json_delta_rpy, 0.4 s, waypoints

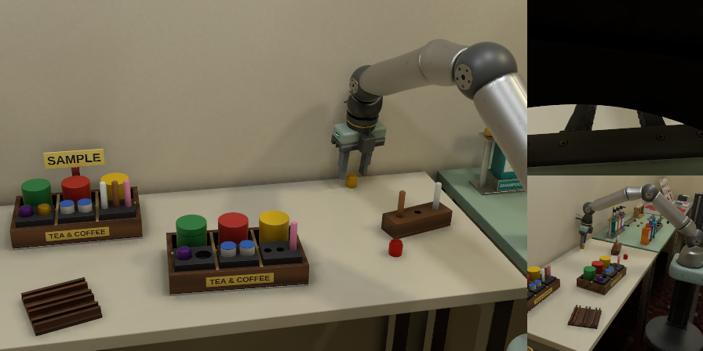R 198 -656 859, 3 -15 -99, -98 -18 0, 45. Camera 745 754 1573, -21 -87 -44, -97 23 2

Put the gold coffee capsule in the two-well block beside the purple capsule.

{"arm": {"position": {"x": 0.8, "y": 0.6, "z": -10.0}, "rotation": {"roll": -0.1, "pitch": 0.0, "yaw": 0.0}}}
